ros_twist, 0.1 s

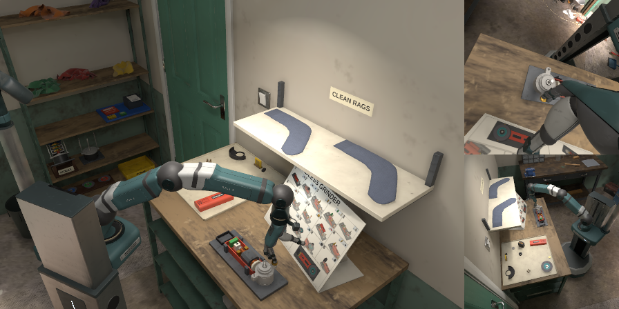R 242 -650 124, 31 -49 -81, -42 69 -58, 96, tips 15 -12 123, 21 105 125, 4 108 125. Base. Camera -700 -923 1139, 75 38 -54, 44 -90 -2

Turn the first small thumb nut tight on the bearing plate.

twist: {linear: {x: 0.063, y: 0.043, z: 0.017}, angular: {x: -0.01, y: 0.01, z: 1.57}}
gripper: {position: 0.096}
thumb: {thumb_x: 0.000, thumb_y: 0.000, thumb_z: 0.000}
index: {index_x: 0.000, index_y: 0.000, index_z: 0.000}
middle: {middle_x: 0.000, middle_y: 0.000, middle_z: 0.000}
cmd_vel: {linear: {x: 0.000, y: 0.000}, angular: {z: 0.00}}
